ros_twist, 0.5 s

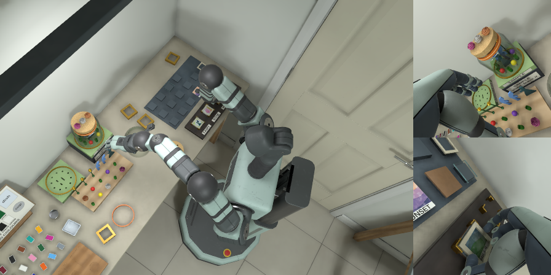R 269 -453 27, -1 0 -100, -30 -95 1, 26, tips 13 13 91, 14 66 91, 5 37 54, -8 36 48. L 562 37 267, 0 0 -100, -100 0 0, 81, tips 13 10 103, 18 -89 104, 3 -89 105, -11 -90 102. Base. Camera 278 449 1526, -1 -41 -91, -95 -28 14

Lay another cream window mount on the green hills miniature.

right_twist: {linear: {x: 0.000, y: 0.000, z: -0.009}, angular: {x: 0.00, y: 0.00, z: 0.00}}
right_gripper: {position: 0.011}
right_thumb: {thumb_x: 0.000, thumb_y: 0.000, thumb_z: 0.000}
right_index: {index_x: 0.000, index_y: 0.000, index_z: 0.000}
right_middle: {middle_x: 0.000, middle_y: 0.000, middle_z: 0.000}
right_ring: {ring_x: 0.000, ring_y: 0.000, ring_z: 0.000}
left_twist: {linear: {x: 0.000, y: 0.000, z: 0.000}, angular: {x: 0.00, y: 0.00, z: 0.00}}
left_gripper: {position: 0.081}
left_thumb: {thumb_x: 0.000, thumb_y: 0.000, thumb_z: 0.000}
left_index: {index_x: 0.000, index_y: 0.000, index_z: 0.000}
left_middle: {middle_x: 0.000, middle_y: 0.000, middle_z: 0.000}
left_ring: {ring_x: 0.000, ring_y: 0.000, ring_z: 0.000}
cmd_vel: {linear: {x: 0.000, y: 0.000}, angular: {z: 0.000}}
